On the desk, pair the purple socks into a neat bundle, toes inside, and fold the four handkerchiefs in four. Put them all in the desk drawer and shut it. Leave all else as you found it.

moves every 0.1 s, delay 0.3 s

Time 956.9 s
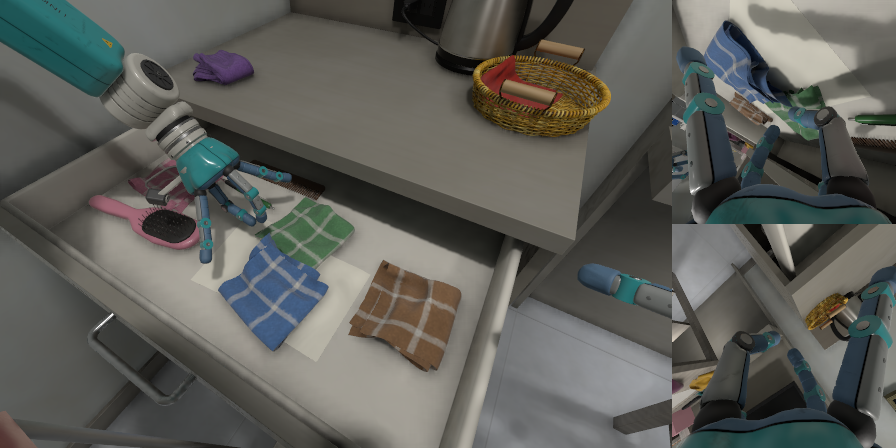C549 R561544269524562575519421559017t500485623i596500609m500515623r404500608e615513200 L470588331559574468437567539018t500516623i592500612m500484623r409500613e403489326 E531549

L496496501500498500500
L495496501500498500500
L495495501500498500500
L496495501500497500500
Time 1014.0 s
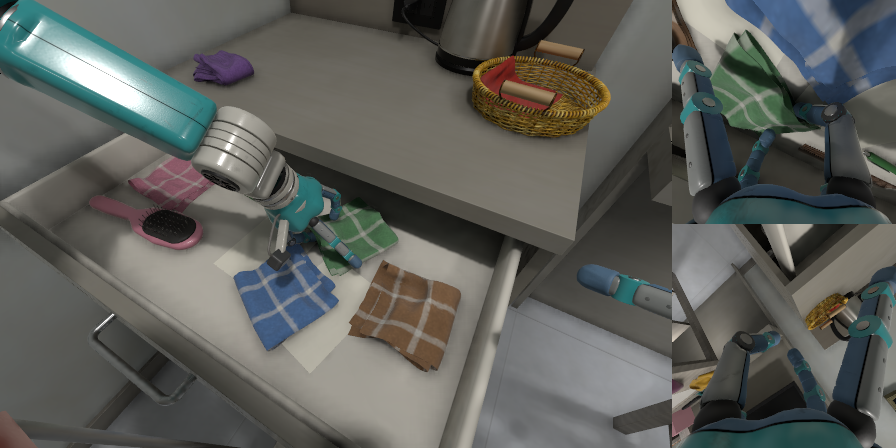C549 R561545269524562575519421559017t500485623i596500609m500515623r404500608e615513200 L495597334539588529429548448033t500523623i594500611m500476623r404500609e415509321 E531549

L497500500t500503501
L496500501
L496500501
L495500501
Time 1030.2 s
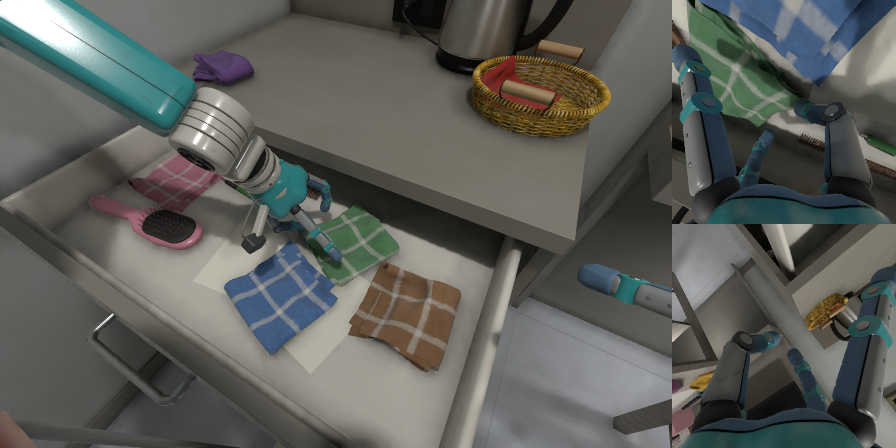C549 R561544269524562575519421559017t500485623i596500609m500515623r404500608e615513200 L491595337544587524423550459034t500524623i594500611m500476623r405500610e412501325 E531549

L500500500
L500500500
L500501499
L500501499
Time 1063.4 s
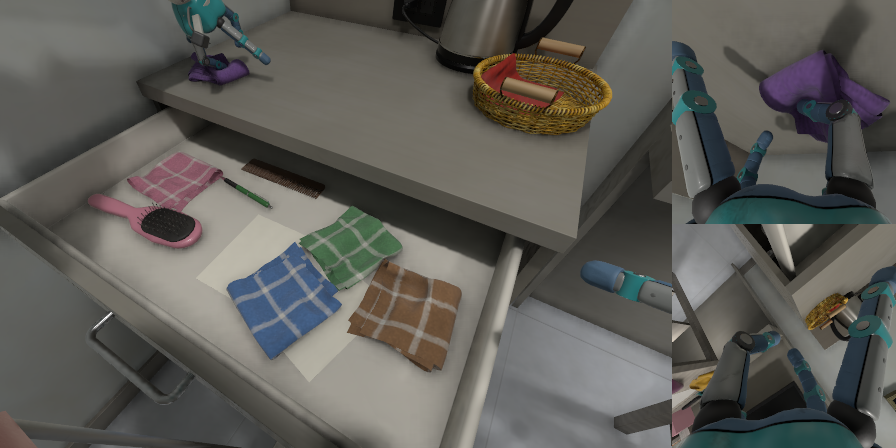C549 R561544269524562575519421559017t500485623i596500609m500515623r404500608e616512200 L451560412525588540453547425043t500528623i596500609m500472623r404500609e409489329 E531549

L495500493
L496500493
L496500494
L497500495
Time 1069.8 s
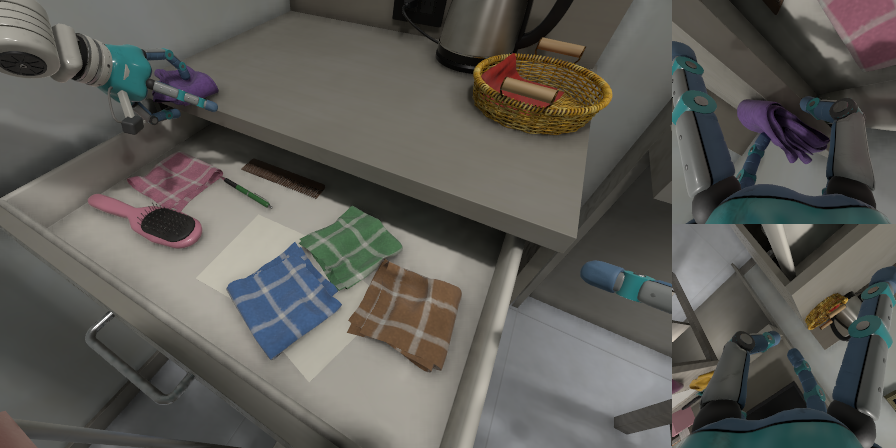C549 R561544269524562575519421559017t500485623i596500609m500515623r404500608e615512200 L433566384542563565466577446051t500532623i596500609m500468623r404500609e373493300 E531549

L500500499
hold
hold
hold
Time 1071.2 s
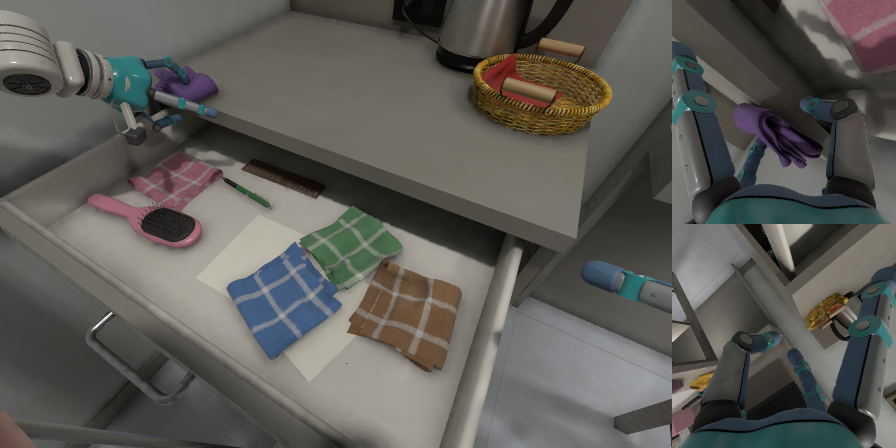C549 R561544269524562575519421559017t500485623i596500609m500515623r404500608e616512200 L432569384543559568469581450051t500532623i596500609m500468623r404500609e374499296 E531549

L500501500
L500501500
hold
L499500499
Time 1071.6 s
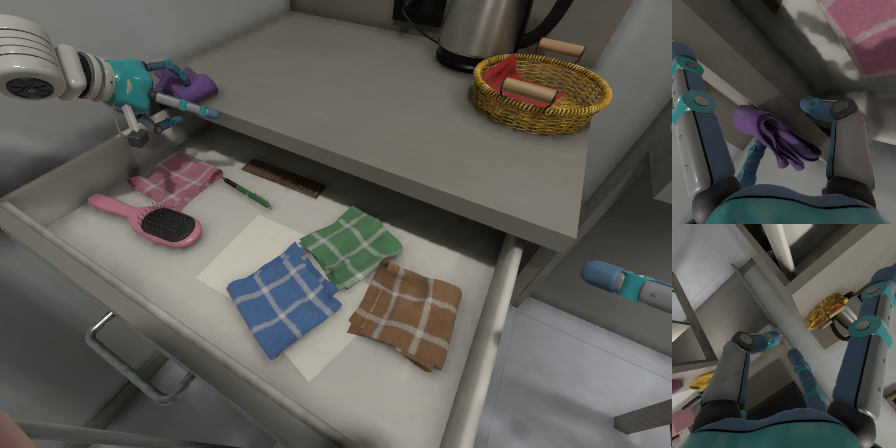C549 R561544269524562575519421559017t500485623i596500609m500515623r404500608e616512200 L432569384543559569470581450051t500532623i596500609m500468623r404500609e374500296 E531549

L499501500
L500501500
L500501500
L500501500
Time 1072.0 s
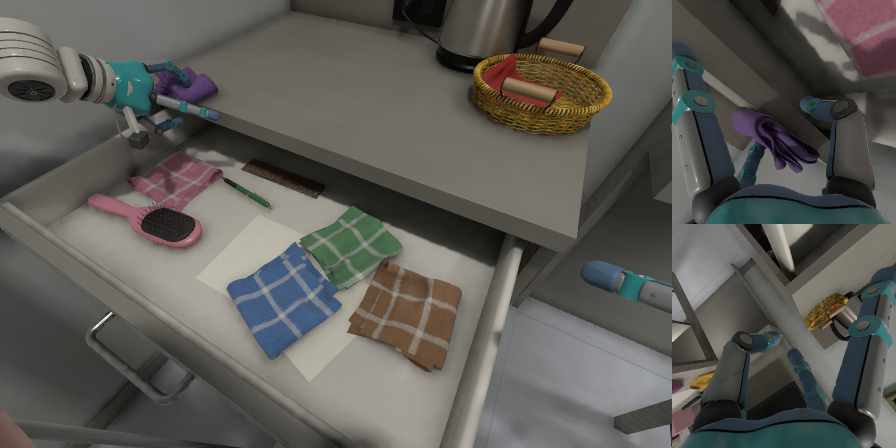C549 R561544269524562575519421559017t500485623i596500609m500515623r404500608e616512200 L432570384543559569470581450051t500532623i596500609m500468623r404500609e374501296 E531549

L500501499
L500501499
L500499500m500502500
hold
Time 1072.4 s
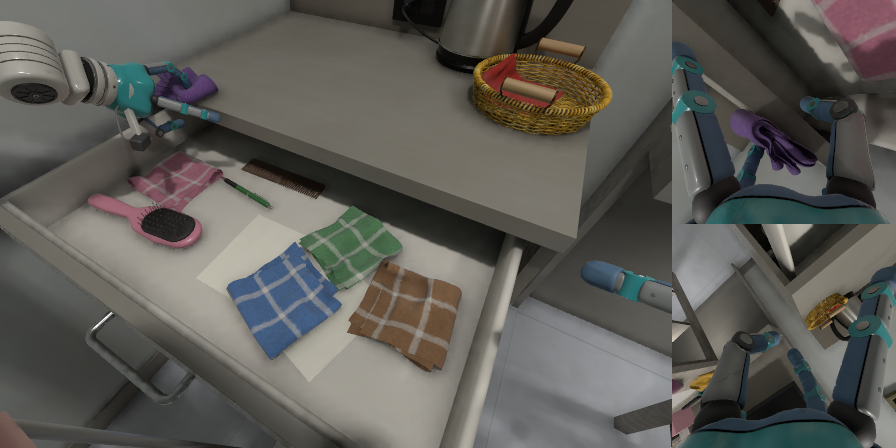C549 R561544269524561575519421559017t500485623i596500609m500515623r404500608e616512200 L432571384543559569469581450052t500532623i596500609m500467623r404500609e375502296 E531549

Lm500503500
hold
Lm500503500
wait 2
L499499499501500500500
L499500499502500499500
L500500499502500499500m500503499
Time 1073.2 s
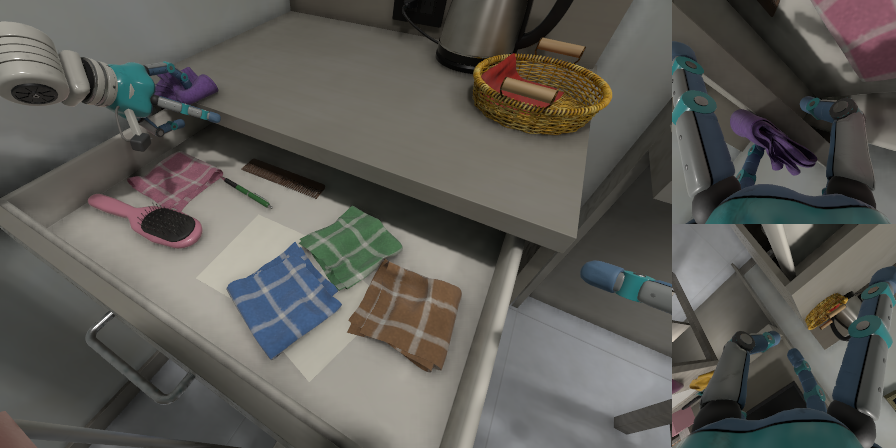C549 R561544269524561575519421559017t500485623i596500609m500515623r404500608e616512200 L432571384543559569470581450052t500532623i596500609m500467623r404500609e375502296 E531549

L500500499503500499500
L500500499504500498500
L499501499504500497500
L499501499504500498500
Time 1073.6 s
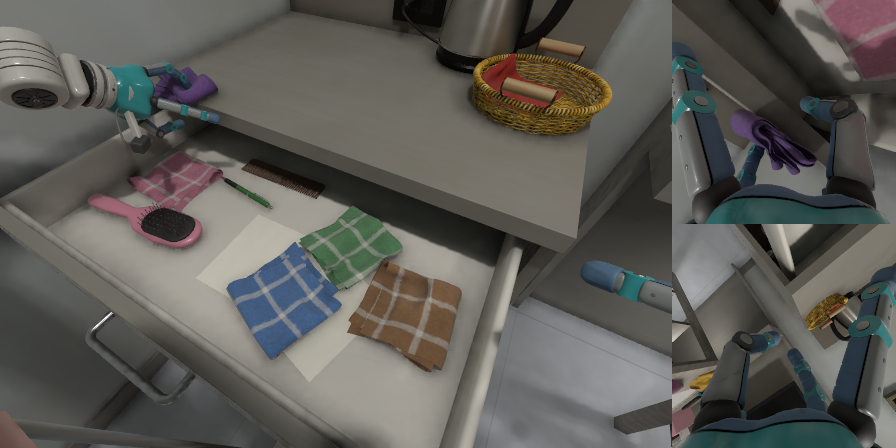C549 R561544269524562575519421559017t500485623i596500609m500515623r404500608e616512200 L432571384544557570470582452052t500532623i596500609m500467624r404500609e375504294 E531549

L499500499504500498500m500503500
L499500499504500497500
L499501499504500497500
L500500499504500498500
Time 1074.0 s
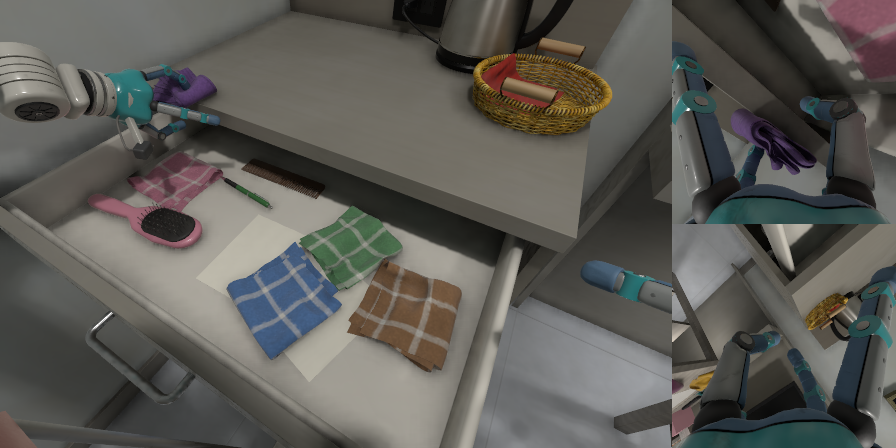C549 R561544269524562575519421559017t500485623i596500609m500515623r404500608e616512200 L432572383545551573473586457051t500532623i596500609m500467623r404500609e375509290 E531549

L499500499504500498500m500504499
L499501498504500498500
L499501498504500498500m500504499
L499500499503500498500
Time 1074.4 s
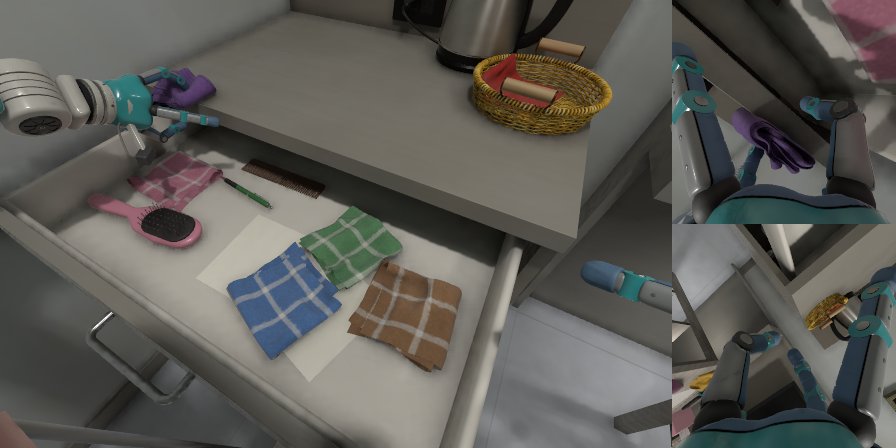C549 R561544269524562575519421559017t500485623i596500609m500515623r404500608e616512200 L432572383547544576476590462052t500532623i596500609m500467624r404500609e377514286 E531549

L500500500503500499500
L500500500
hold
hold
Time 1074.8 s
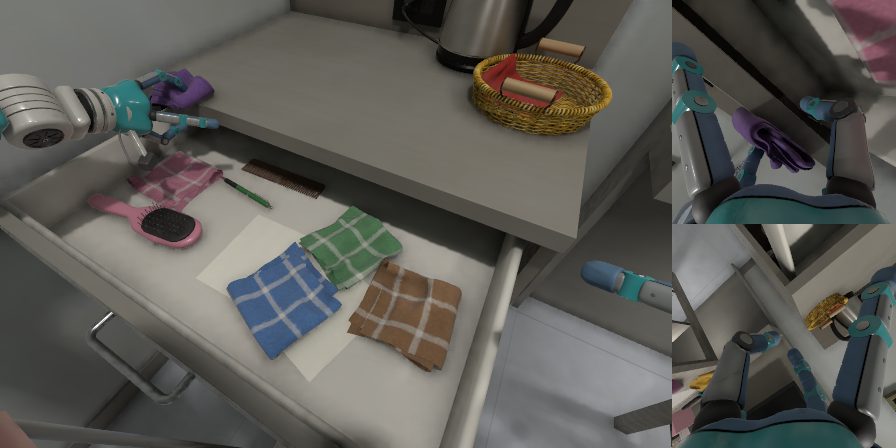C549 R561544269524561575519421559017t500485623i596500609m500515623r404500608e616512200 L432572383549539578479592467051t500532623i596500609m500467623r404500609e378517283 E531549

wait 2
L500498500t500496500m500507499
L500496500m500506500
L500496500t500496500
L500496501t500496501m500506500
L500496501t500496500m500506499
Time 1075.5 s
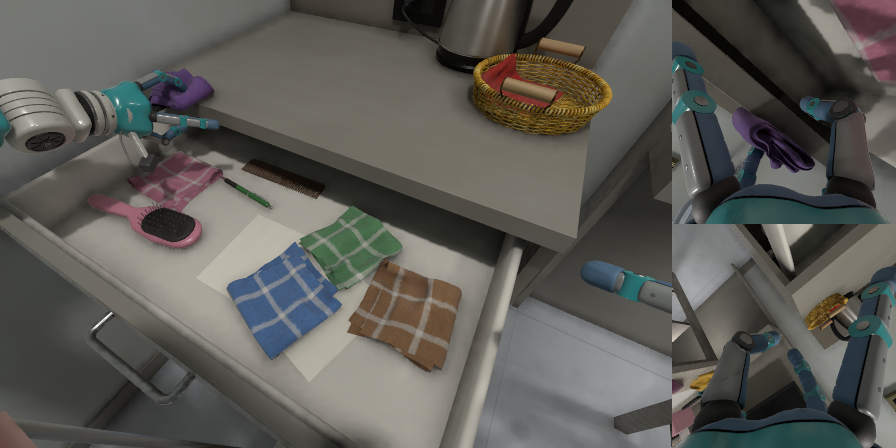C549 R561544269524561575519421559017t500485623i596500609m500515623r404500608e616512200 L432572383549537579480593469050t500531623i596500609m500468623r404500609e379519282 E531549

L501496501t500495500m500507499
L500496500t500495500m500506500
L500495500t500495500m500506500
L500496501t500495500m500506500
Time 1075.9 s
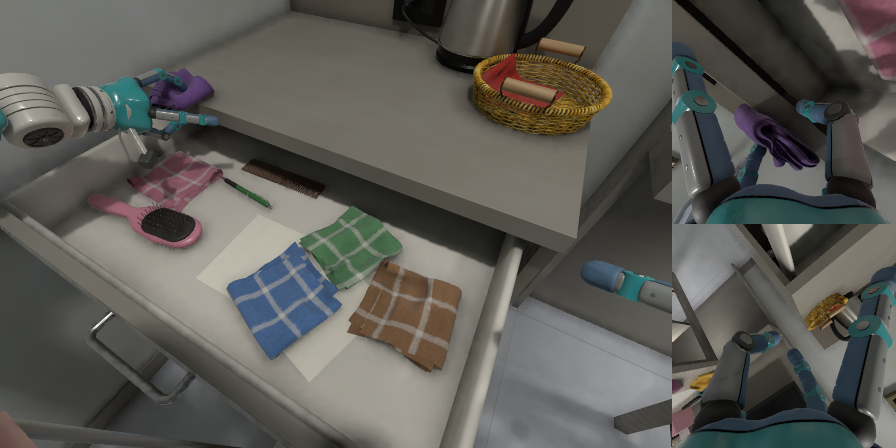C549 R561544269524562575519421559017t500485623i596500609m500515623r404500608e616512200 L432571383549537579480593469040t500526623i596500609m500472624r404500609e378518282 E531549

L501496501t500495500m500507499
L501496500t500495500m500507499
L500496500t500495500m500507499
L500496500t500495500m500506500
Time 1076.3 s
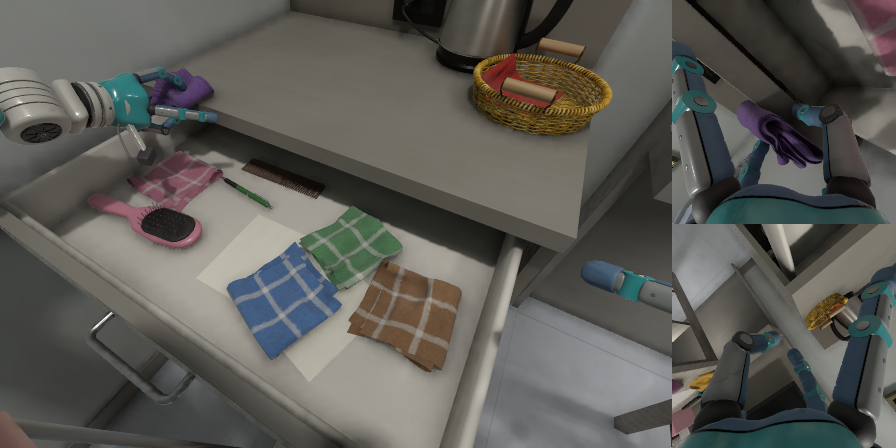C549 R561544269524561575519421559017t500485623i596500609m500515623r404500608e616512200 L432569383549537579479593469029t500520623i596500609m500477624r404500609e378517282 E531549

L500496501t500495500m500506500
L500496501t500495500m500506500
L501496500t500495500m500507499
L500497500t500495500m500507499
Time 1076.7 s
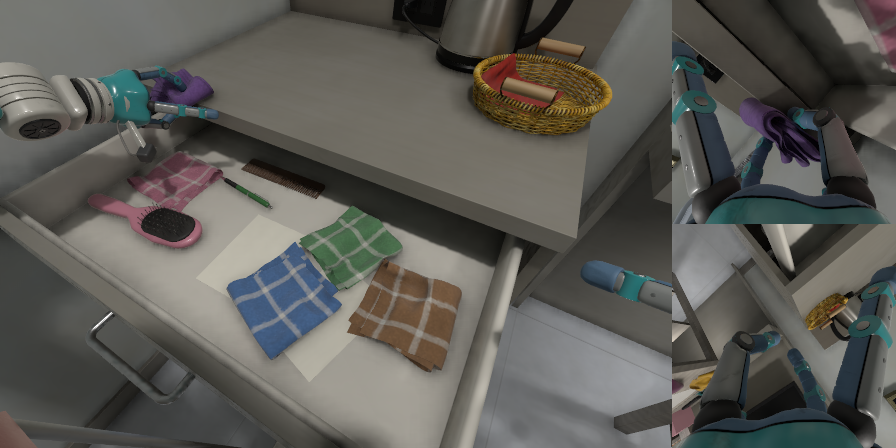C549 R561544269524562575519421559017t500485623i596500609m500515623r404500608e616512200 L432568384549537579480593469017t500514623i596500609m500483624r404500609e377516283 E531549

Lt500494500m500508499
Lt500493499m500508499
Lt500492499m500510498
Lt500491498m500505497
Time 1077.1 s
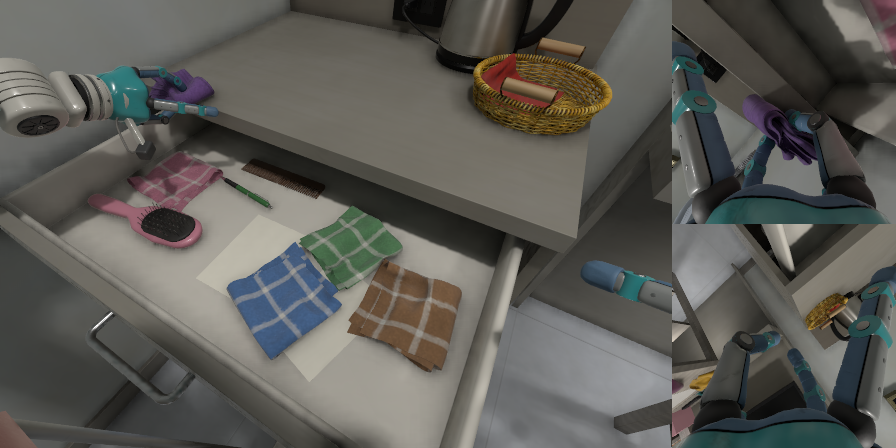C549 R561544269524561575519421559017t500485623i596500609m500515623r404500608e616512200 L432567384549538579479593469009t500510624i596500609m500487625r404500609e377516283 E531549

Lt500492497m500510496
Lt500489494i499500501m500518492r502500501
Lt500485491i496500503m500525487r505500504
Lt500483489i495500505m500528484r505500504
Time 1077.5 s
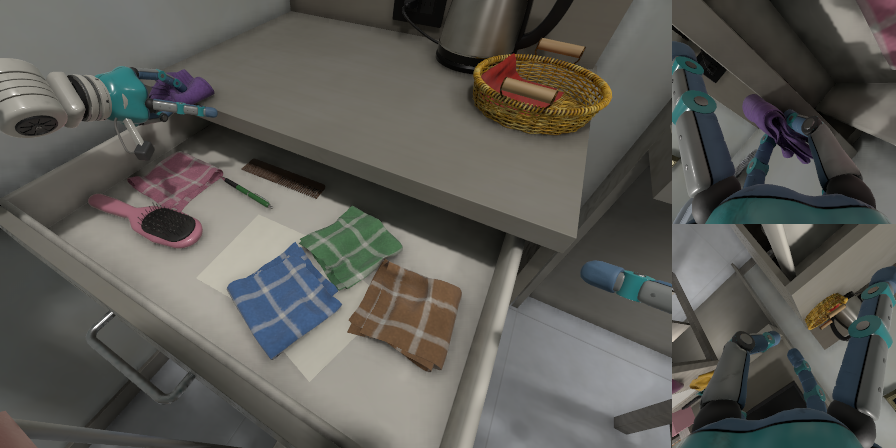C549 R561544269524561575519421559017t500485623i596500609m500515623r404500608e616512200 L432567383549538579479593468007t500508626i596500609m500487627r404500609e377516283 E531549

Li495500504r505500504
Li495500504r505500504
Li495500504r505500504
Li494500504m500526484r506500504
Li494500504r506500504
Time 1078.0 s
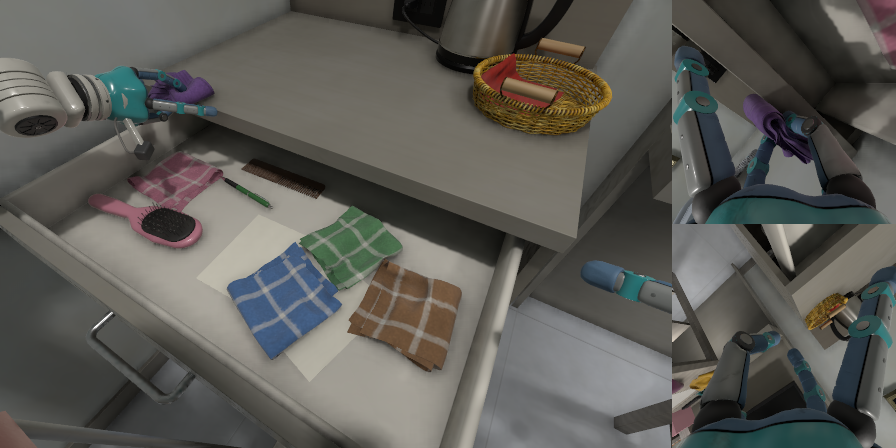C549 R561544269524561575519421559017t500485623i596500609m500515623r404500608e616512200 L432567384549538579479593468005t500507625i592500612m500488627r409500612e377516283 E531549

L501498501i495500503r506500503
L500497500i495500503r506500503
L499497498r506500503
L498496496500500499500i496500502r506500503
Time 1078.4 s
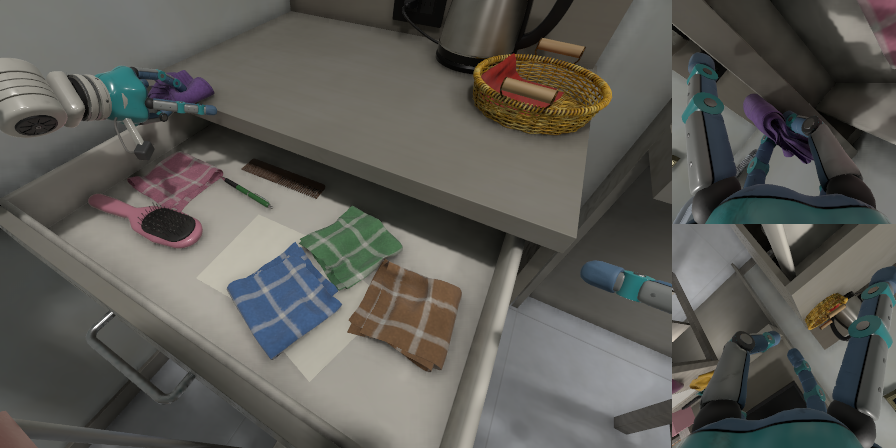C549 R561544269524561575519421559017t500485623i596500609m500515623r404500608e616512200 L432567384549538579479593468005t500507625i585500617m500489627r415500617e377516283 E531549

L497496494
L497495494i497500501
L497495494i497500501
L497494494t500484491i497500501
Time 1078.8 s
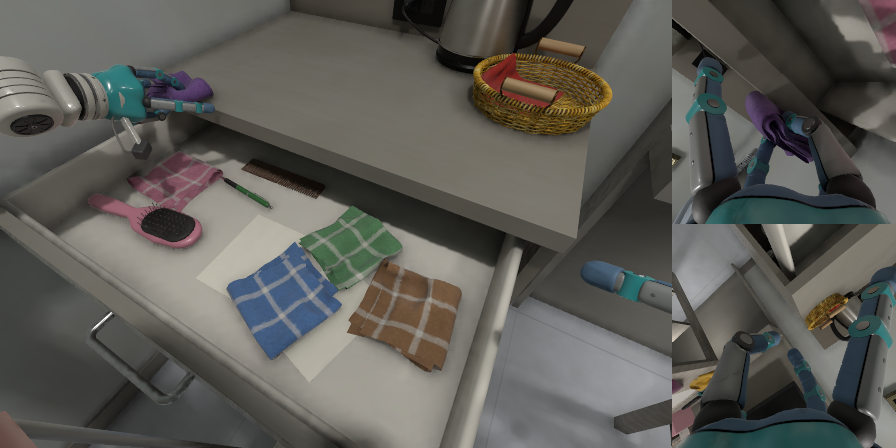C549 R561544269524562575519421559017t500485623i596500609m500515623r404500608e616512200 L432566383549537579480593469004t500506625i581500620m500489627r422500620e376515281 E531549

L498494494
L498494494
L499494494
L499495495
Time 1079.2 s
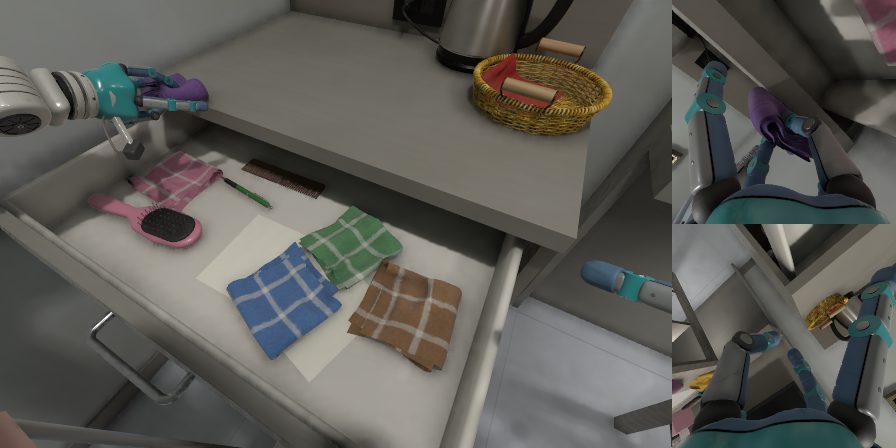C549 R561544269524562575519421559017t500485623i596500609m500515623r404500608e616512200 L431565380549537579480593469004t500506625i577500621m500489627r424500622e374514279 E531549

L500495496
L500495497500500499500
hold
hold
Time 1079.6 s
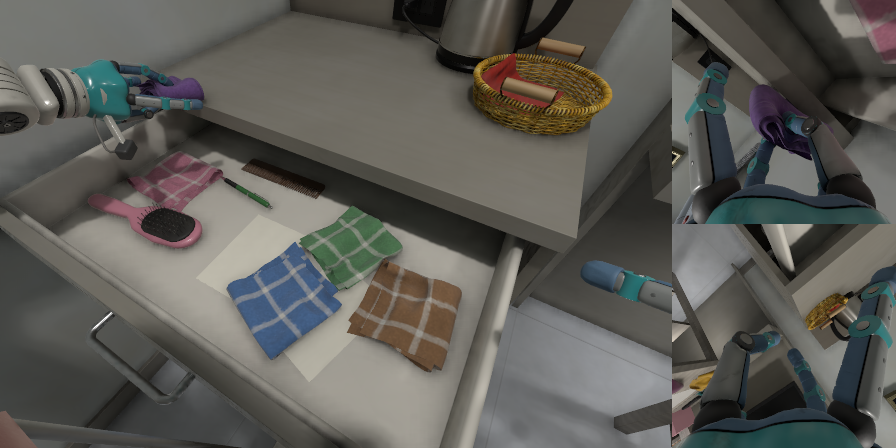C549 R561544269524561575519421559017t500485623i596500609m500515623r404500608e616512200 L430562378549537579480593469004t500506625i576500621m500489627r424500622e372513277 E531549

hold
hold
hold
hold
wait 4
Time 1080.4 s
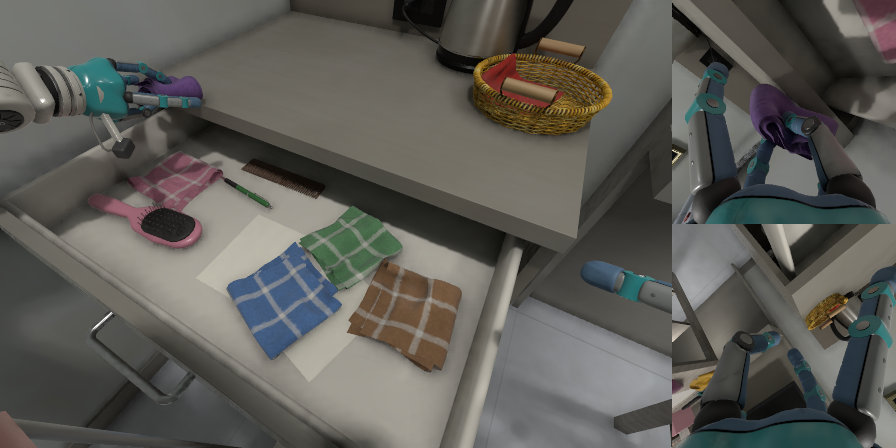C549 R561544269524562575519421559017t500485623i596500609m500515623r404500608e616512200 L430562377549537579481593468004t500506625i576500621m500489627r424500622e372513276 E531549

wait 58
L498498495
L497497490500500501500
L497496486499500501500
L497495483499500501500
L498495482499500501500
L500496482498500501500
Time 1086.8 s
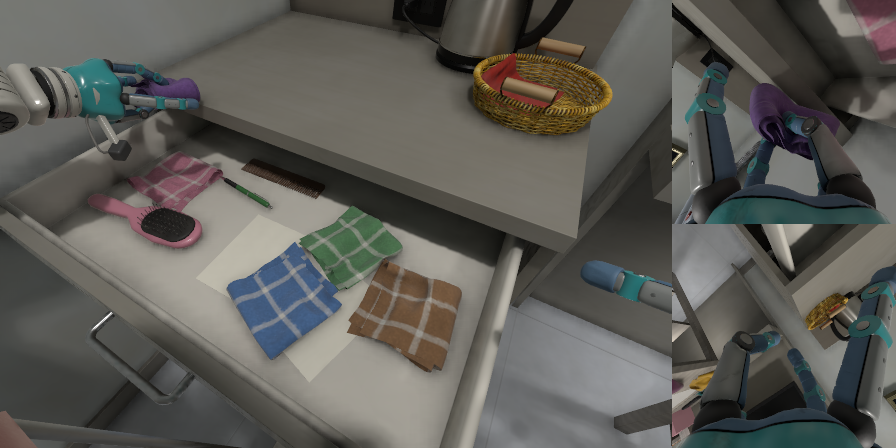C549 R561544269524562575519421559017t500485623i596500609m500515623r404500608e616512200 L429561375549537579481593468004t500506625i576500621m500489627r424500622e371512274 E531549

L503498484498501502500
L507499486498502502500
L509501486498502502500
L511502485498502501500
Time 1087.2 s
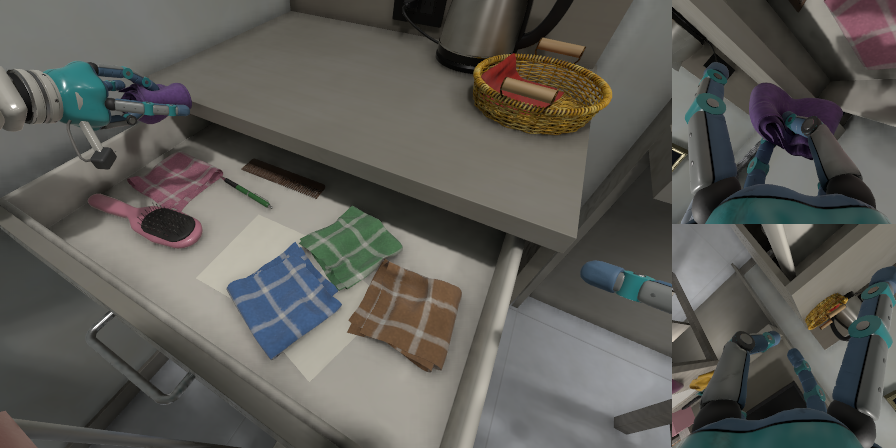C549 R561544269524561575519421559017t500485623i596500609m500515623r404500608e616512200 L429560367548540578479592466004t500506625i576500621m500489627r424500622e368510268 E531549

L513502485497501501500
L515502486497501502500
L516503486498502502500
L516504486498502502500
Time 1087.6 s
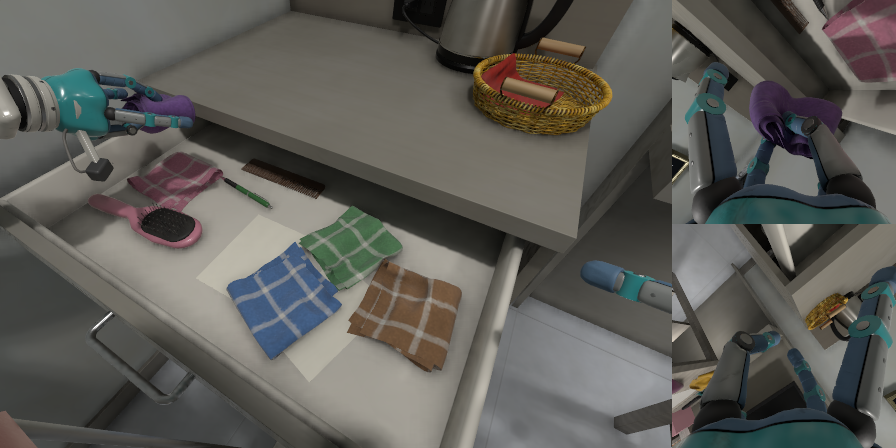C549 R561544269524562575519421559017t500485623i596500609m500515623r404500608e616512200 L432561361550544575476590464004t500506625i576500621m500489627r424500622e367510266 E531549

L516505486497502502500
L517505487497502501500
L516505489498502501500
L515505490498502502500
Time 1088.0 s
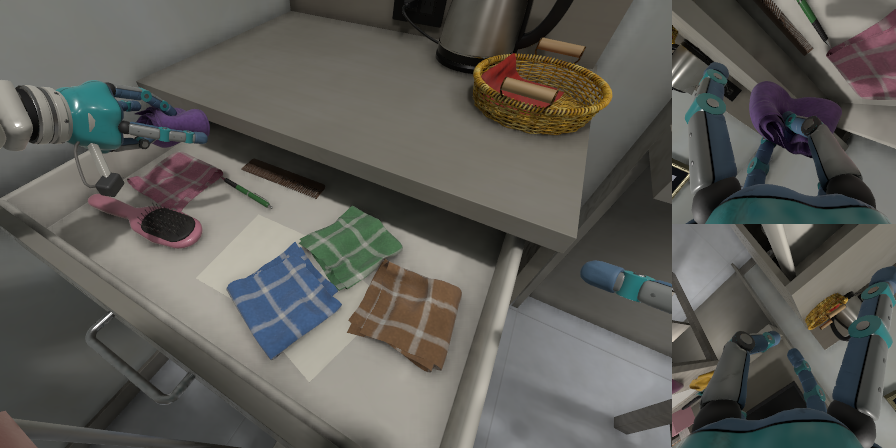C549 R561544269524562575519421559017t500485623i596500609m500515623r404500608e616512200 L439563354550548572472588461004t500506625i576500621m500489627r424500622e368512264 E531549

L515506490498502502500
L515507491498502502500
L514508491497501502500
L514509491497501501500
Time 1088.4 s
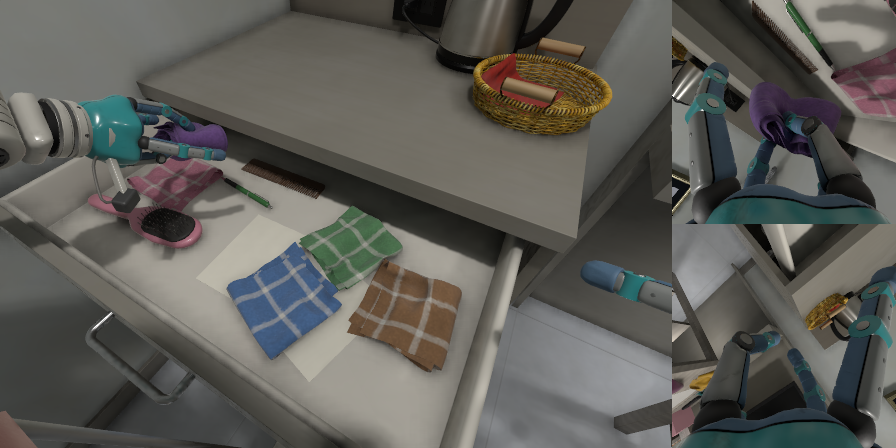C549 R561544269524562575519421559017t500485623i596500609m500515623r404500608e616512200 L446566349550552569469585458004t500506625i576500621m500489627r424500622e370515264 E531549

L514510491498502501500e507507503
L514510491498502502500e507507504
L513511491498502502500e508509502
L513512492498502502500e509509501
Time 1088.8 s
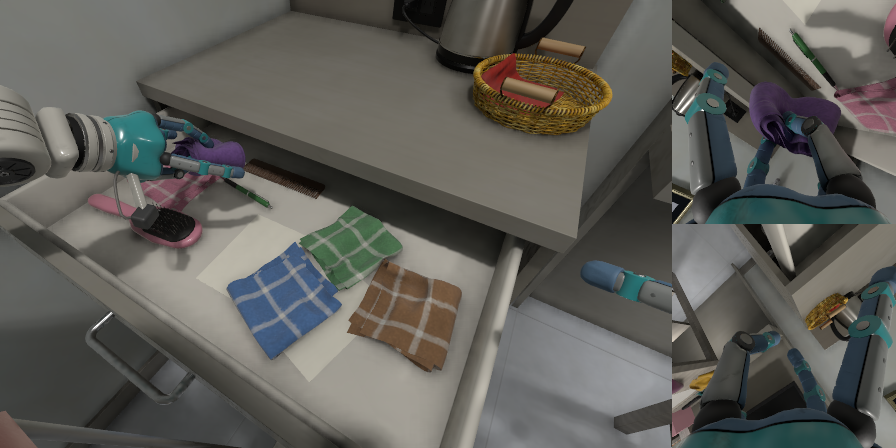C549 R561544269524562575519421559017t500485623i596500609m500515623r404500608e616512200 L452569345550556566466583456004t500506625i576500621m500489626r424500622e373519264 E531549

L512511493498501502500e509508501
L511510493498501501500e508508501
L508509494e506506501
L506506496499501501500e504504501
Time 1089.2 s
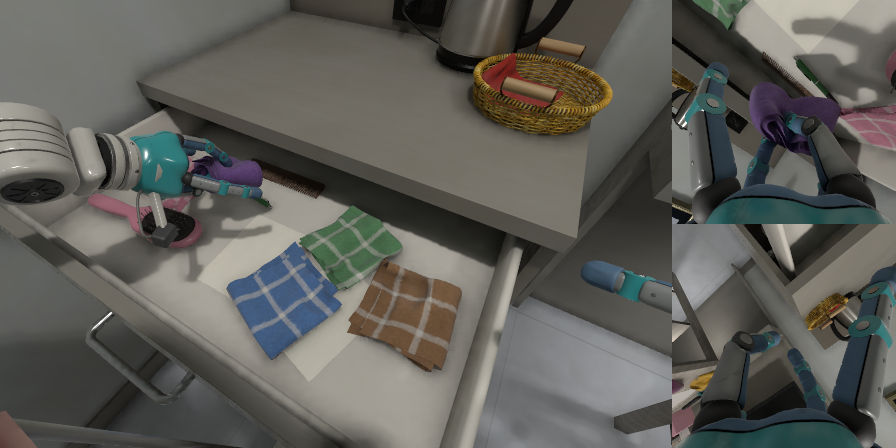C549 R561543269524562575519421559017t500485623i596500609m500515623r404500608e616512200 L459575341551559563462581455004t500506625i576500621m500489626r424500622e377522265 E531549

Le503502501
L501500499
hold
hold
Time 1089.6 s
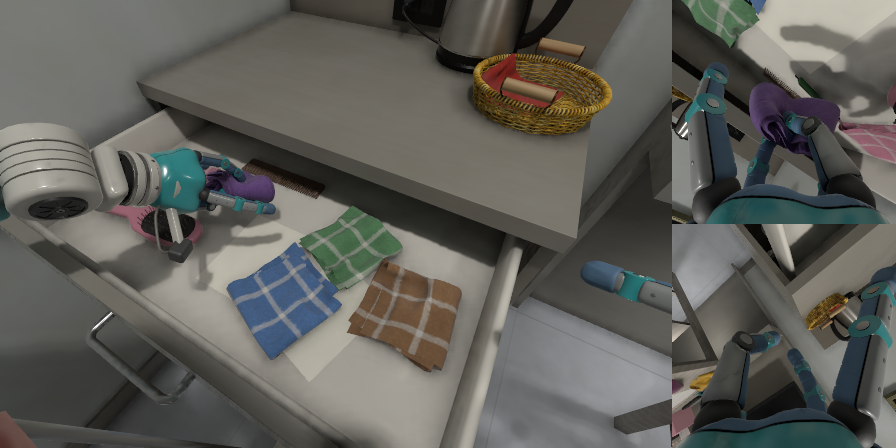C549 R561544269524562575519421559017t500485623i596500609m500515623r404500608e616512200 L463580339551561561460579453004t500506625i576500621m500489626r424500622e380525265 E531549

hold
hold
hold
hold
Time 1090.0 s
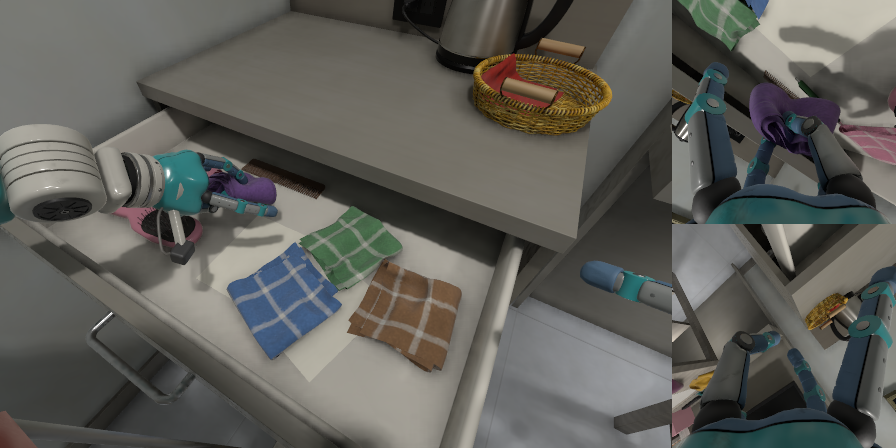C549 R561544269524561575519421559017t500485623i596500609m500515623r404500608e616512200 L463580339551562560460579453004t500506625i576500621m500489626r424500622e380525265 E531549

hold
hold
hold
hold
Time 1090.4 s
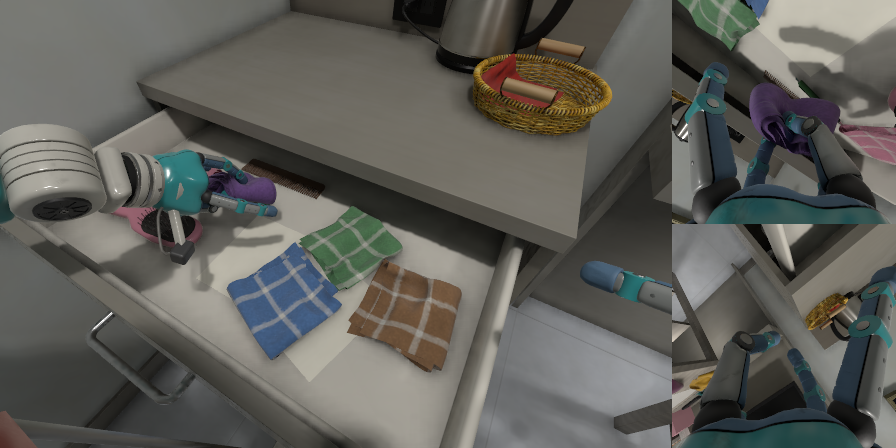C549 R561544269524562575519421559017t500485623i596500609m500515623r404500608e616512200 L463580339551562560460579453004t500506625i576500621m500489626r424500622e380525265 E531549

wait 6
L500500501
L500502501501501500500
L500503501502501501500
L500504501502501501500
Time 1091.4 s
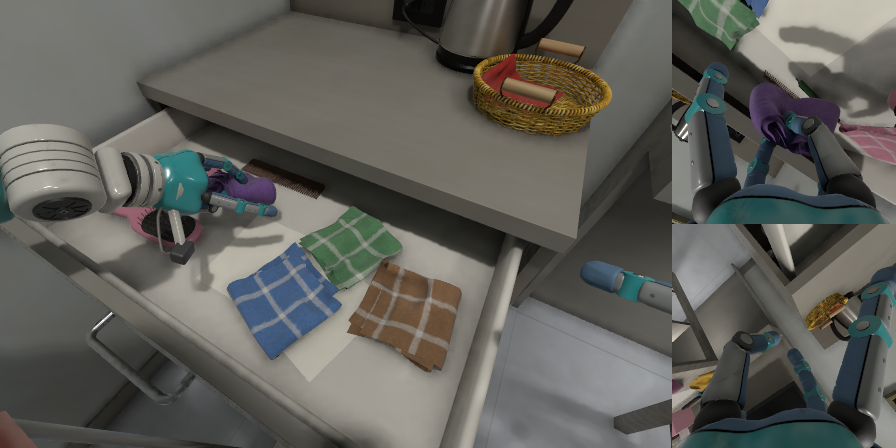C549 R561544269524562575519421559017t500485623i596500609m500515623r404500608e616512200 L463580339551562560460579453004t500506625i576500621m500489626r424500622e380525265 E531549

L500504502502502501500
L500504501502502501500
L501504501502501501500
L501505500502501501500
